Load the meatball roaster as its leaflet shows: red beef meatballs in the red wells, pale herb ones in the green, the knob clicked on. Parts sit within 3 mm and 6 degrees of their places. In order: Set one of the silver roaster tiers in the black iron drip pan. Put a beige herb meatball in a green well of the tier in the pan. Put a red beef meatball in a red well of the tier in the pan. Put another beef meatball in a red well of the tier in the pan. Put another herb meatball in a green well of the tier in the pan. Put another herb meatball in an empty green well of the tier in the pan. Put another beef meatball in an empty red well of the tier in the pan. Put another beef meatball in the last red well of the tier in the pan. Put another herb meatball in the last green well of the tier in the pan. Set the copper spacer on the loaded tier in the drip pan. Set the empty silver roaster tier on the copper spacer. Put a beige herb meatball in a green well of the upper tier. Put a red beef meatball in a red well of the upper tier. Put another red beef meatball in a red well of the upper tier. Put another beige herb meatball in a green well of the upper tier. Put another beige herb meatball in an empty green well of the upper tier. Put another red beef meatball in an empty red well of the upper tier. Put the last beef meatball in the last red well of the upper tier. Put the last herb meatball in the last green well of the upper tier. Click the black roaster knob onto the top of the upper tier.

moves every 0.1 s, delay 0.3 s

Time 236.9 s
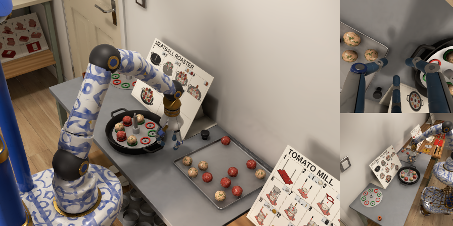C537 R504790577498600500443499582046t500469647i527516646m473516647e450675543

R554504478
R554503477
R555504477e533526495
R554504478
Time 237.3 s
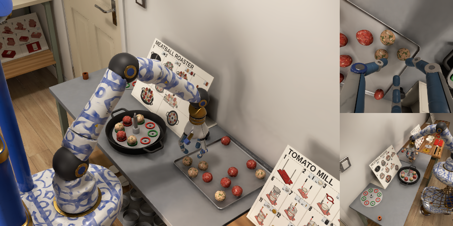C537 R524792569499600500443499582046t500469647i527516646m473516647e464682542

R549504480
R542503482
R529502487500501499500
R516501493
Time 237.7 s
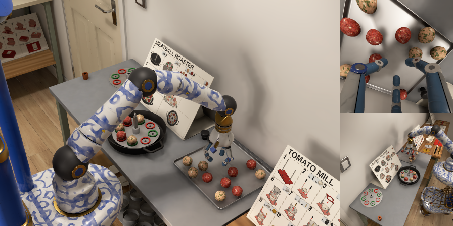C537 R550794558498600500443499582046t500469647i527516646m473516647e479693539

R507500498
hold
R501500500
hold
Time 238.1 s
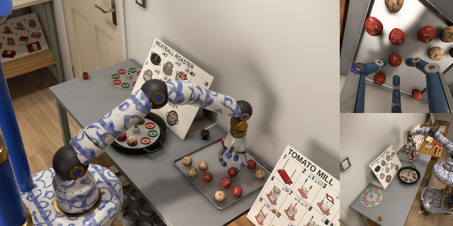C537 R560795554498600500444499583046t500469647i527516646m473516647e488702536

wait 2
R499508499
R499516499
R500520499
R500520499t500503500i498499500m502499500
